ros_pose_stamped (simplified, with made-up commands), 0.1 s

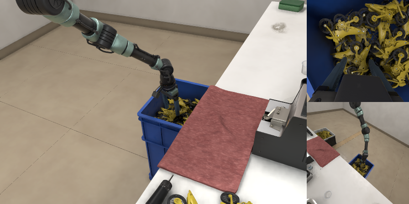R 447 184 423, 7 4 -100, 44 -90 0, 62. Camera 169 -836 1314, 15 77 -62, 96 -26 -9
pose: {position: {x: 0.4468, y: 0.1837, z: 0.4233}, orientation: {x: -0.974, y: -0.223, z: -0.040, w: 0.009}}
gripper: {position: 0.0625}

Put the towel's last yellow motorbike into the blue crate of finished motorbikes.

pose: {position: {x: 0.4454, y: 0.1834, z: 0.4623}, orientation: {x: -0.974, y: -0.223, z: -0.040, w: 0.009}}
